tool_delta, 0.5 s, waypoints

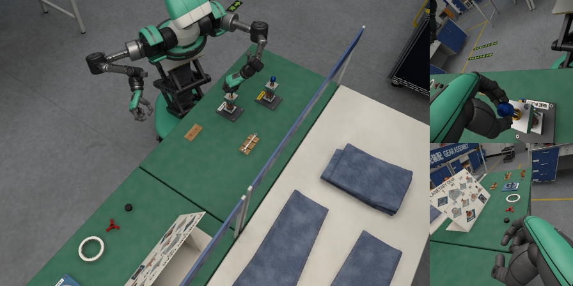R -288 1304 983, 60 67 -44, -60 2 -80, 7, tips 17 32 106, 18 63 108, 7 43 74, -10 40 66, -21 39 59. L 108 1391 1242, -1 100 1, 100 1 8, 19, tips 16 -27 124, 23 -62 126, 6 -61 125, -10 -43 56, -22 -42 51. Base. Camera 1574, 1 84 55, 100 -2 0

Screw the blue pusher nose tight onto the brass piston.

R500500499500500500500t500500500i500500500m500500500r500500500l500500499 L500500499500499538485t501487497i500508498m500505498r500500500l501501501 B500500500
